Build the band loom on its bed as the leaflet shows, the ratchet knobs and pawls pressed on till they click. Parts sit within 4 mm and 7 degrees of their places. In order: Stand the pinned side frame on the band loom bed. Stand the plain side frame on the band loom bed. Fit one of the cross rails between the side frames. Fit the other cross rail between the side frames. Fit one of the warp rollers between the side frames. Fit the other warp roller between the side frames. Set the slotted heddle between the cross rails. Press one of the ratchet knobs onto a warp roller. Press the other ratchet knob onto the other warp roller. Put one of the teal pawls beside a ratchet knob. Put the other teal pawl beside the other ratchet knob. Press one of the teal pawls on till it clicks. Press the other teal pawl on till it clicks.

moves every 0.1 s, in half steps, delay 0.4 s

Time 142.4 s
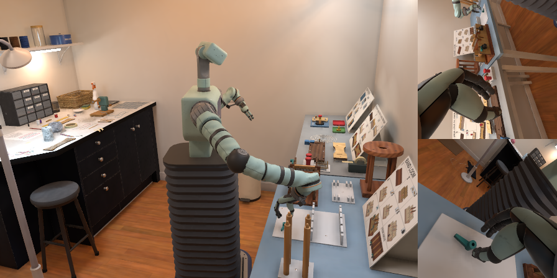C519 R567694547501600500420501560030t512518605i520561605m505561605e521624537 L560651774552585512474503596023t513478605i520443606m506443605e474647771

R498516500t500506500i500495500m500495500
Rt500505500i500495500m500495500
Rt500505500i500495500m500495500
Rt500506500i500495500m500494500
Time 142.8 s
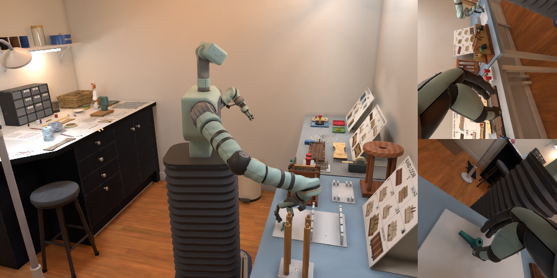C519 R568701547500600500420499560022t513523605i520558605m505557605e523629540 L560651774552585512474503596023t513478605i520443606m506443605e474647771

Rt500501500i500495500m500494500
Rt500504498i500498499m500498499
Rt500509497i499497499m500498498
Rt501514495i499497498m500497497
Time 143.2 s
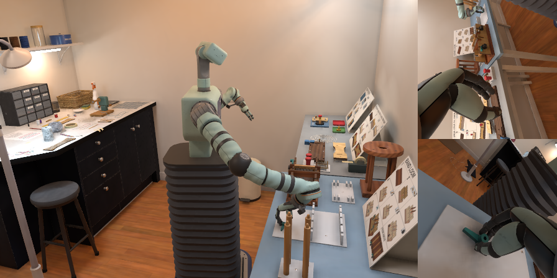C519 R567702547500600500421500561011t513528605i520552606m505552606e523630540 L560651774552585512474503596023t513478605i520443606m506443605e474647771

R498494500
R498480500i499494498m500494497
R499464504498498498500
R497462527492494491500
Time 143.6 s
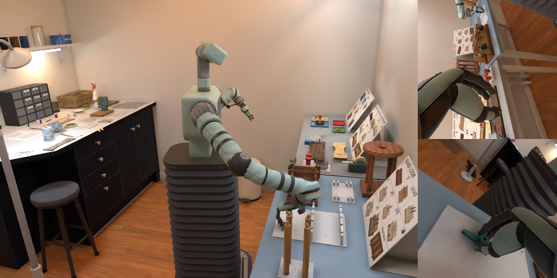C519 R567702547500600500421500561009t513529605i520551605m505550606e523630540 L560651774552585512474503596023t513478605i520443606m506443605e474647771

R495472548488490482500
R494480562483488477500
R493484569481486475500
R493486571483484475500
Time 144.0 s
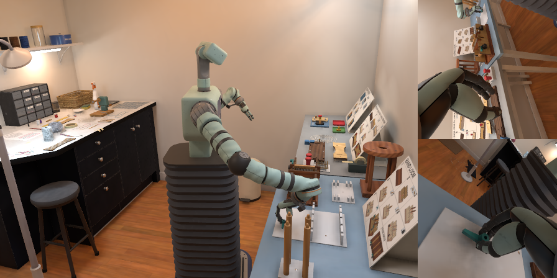C519 R568697548501600498420502560008t513531604i520551605m506551605e520626537 L560651774552585512474503596023t513478605i520443606m506443605e474647771

R495486570483484475500
R495488570483486477500
R495488570483486477500
R495488570483484475500
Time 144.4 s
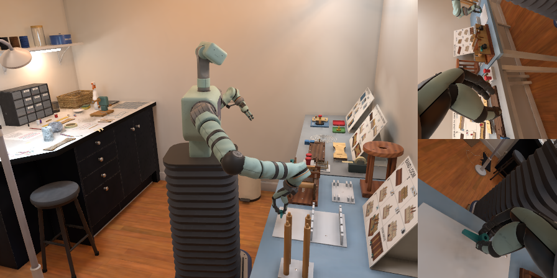C519 R567694560517598487417521551008t513531604i520551605m506551605e515625535 L560651774552585512474503596023t513478605i520443606m506443605e474647771

R495488570483484475500e518526521
R495488570481486475500e526530528
R495488568481486475500t502510497e531530533
R494490566483486475500
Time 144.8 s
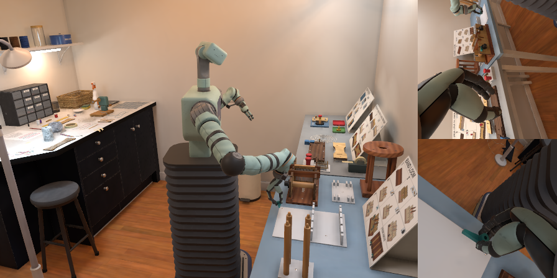C519 R567691577540589477418546535008t513531604i520551605m506551605e517628536 L560651774552585512474503596023t513478605i520443606m506443605e474647771

R497490568485486472500
R498490565486488470500
R502490561488490470500
R504492554490492467500
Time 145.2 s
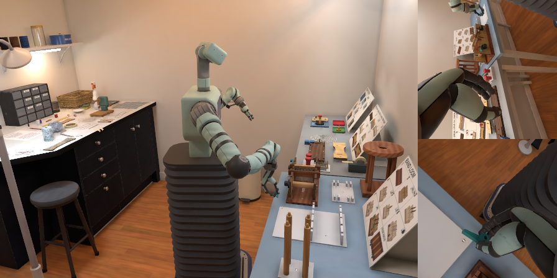C519 R566688592559575470426565518008t513531604i520551605m506551605e523635544 L560651774552585512474503596023t513478605i520443606m506443605e474647771

R509492549491494465500
R510492543497498466500
R513494536501500465500
R516496530506500466500
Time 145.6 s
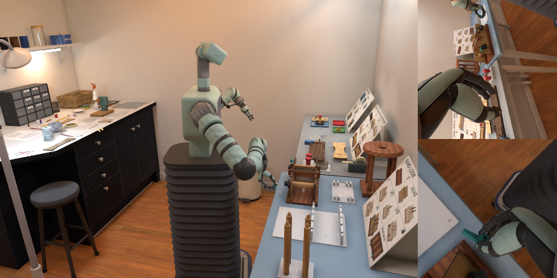C519 R567686607577556469443582504008t513530604i520551605m506551605e529642554 L560651774552585512474503596023t513478605i520443606m506443605e474647771

R517496525508502466500
R518496521510502466500
R520496519510502466500
R523496516508504468500
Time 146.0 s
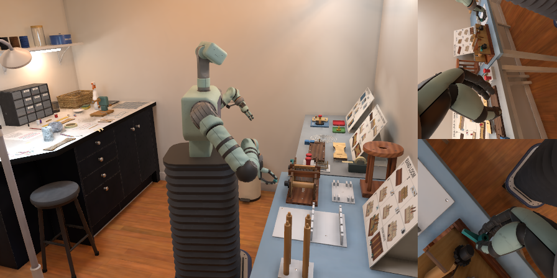C519 R570685615588535469463593502008t513530604i520551605m506551605e530647560 L560651774552585512474503596023t513478605i520443606m506443605e474647771

R527496513507502472500
R529498505505500483500
R529498494504500491500
R517498495
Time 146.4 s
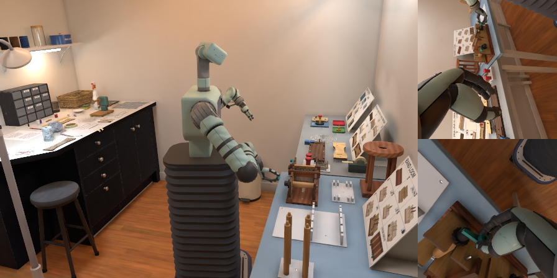C519 R575683621594511469492599509008t513530604i520551605m506551605e531649564 L560651774552585512474503596023t513478605i520443606m506443605e474647771

hold
R500498498500500500500
hold
R498496498
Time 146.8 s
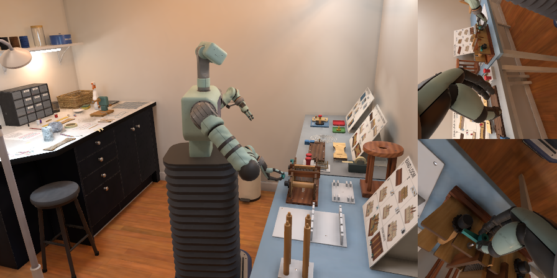C519 R581683622595500468504599513008t513530604i520551605m506551605e534647565 L560651774552585512474503596023t513478605i520443606m506443605e474647771

R501494496504502501500
R505492493511502504500
R505492493
R507494495504500501500t503511496m499495498
R509496494
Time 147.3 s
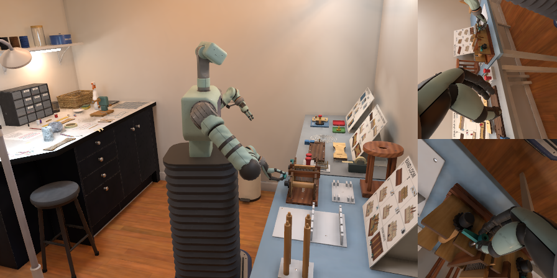C519 R582683622595500468504599513008t513530604i520551605m506551605e534647565 L560651774552585512474503596023t513478605i520443606m506443605e474647771

R511498494
R513498493
R511498494t500507498i499494498m500497499
R505498495
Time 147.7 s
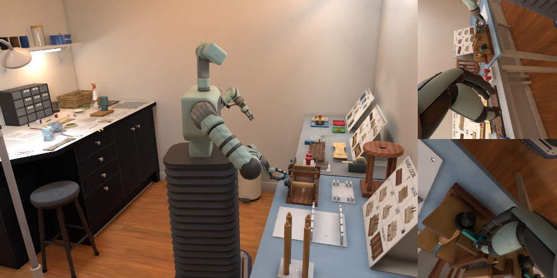C519 R583682621594504467502598518008t514530604i520551605m506551605e535645563 L560651774552585512474503596023t513478605i520443606m506443605e474647771

hold
R500496498i499495498
hold
hold
